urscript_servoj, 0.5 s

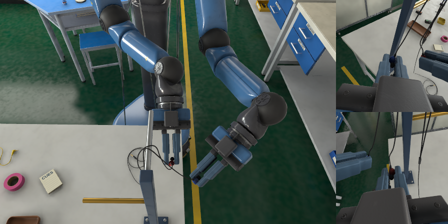R joints -44 41 59 -37 -50 43, 690 227 291, 85 17 -51, 20 -98 0, 13. L joints 23 33 72 54 -78 -64, 726 298 292, 64 -59 -50, -68 -74 0, 13. Torso joints 777. Base. Camera 923 250 786, -60 -9 -79, -16 99 1
servoj([-0.7651, 0.7090, 1.0253, -0.6425, -0.8800, 0.7494]) # right
rq_move(218) # right
servoj([0.4001, 0.5822, 1.2485, 0.9413, -1.3529, -1.1217]) # left
rq_move(219) # left
set_torso([0.777])
set_base([0.000, 0.000, 0.0000])

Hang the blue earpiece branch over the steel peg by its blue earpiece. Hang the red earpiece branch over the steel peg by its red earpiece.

servoj([-0.7722, 0.6844, 1.0692, -0.6393, -0.8994, 0.7419]) # right
rq_move(170) # right
servoj([0.4099, 0.5658, 1.2797, 0.9405, -1.3702, -1.1154]) # left
rq_move(169) # left
set_base([0.000, 0.000, -0.0004])
